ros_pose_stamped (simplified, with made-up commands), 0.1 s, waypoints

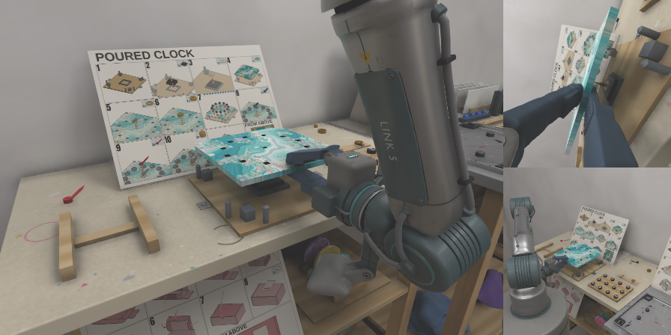R 501 70 70, 93 -38 -1, -1 0 -100, 9. Base. Camera 253 497 280, 57 -72 -39, -79 -62 -2
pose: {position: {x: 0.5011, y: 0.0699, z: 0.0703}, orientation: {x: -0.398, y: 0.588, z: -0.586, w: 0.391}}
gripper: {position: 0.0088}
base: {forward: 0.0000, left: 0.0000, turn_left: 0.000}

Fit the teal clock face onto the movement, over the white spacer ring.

pose: {position: {x: 0.5009, y: 0.0692, z: 0.0678}, orientation: {x: -0.393, y: 0.583, z: -0.591, w: 0.396}}
gripper: {position: 0.0000}
base: {forward: -0.0003, left: -0.0009, turn_left: 0.000}
